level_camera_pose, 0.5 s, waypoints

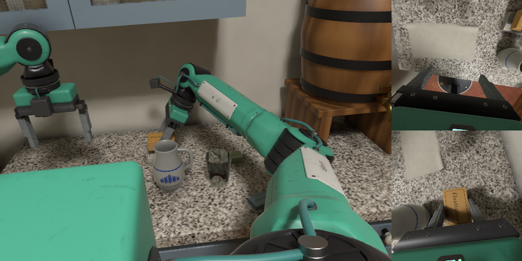R -126 451 741, -52 85 -6, -11 0 99, 53. L -319 326 551, 0 100 0, 99 0 10, 110. Camera 527, -3 50 86, 100 5 0
R469613435448585494489500599053 L420582388500600500599500510110

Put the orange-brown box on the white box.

R468619436448585495490500599043
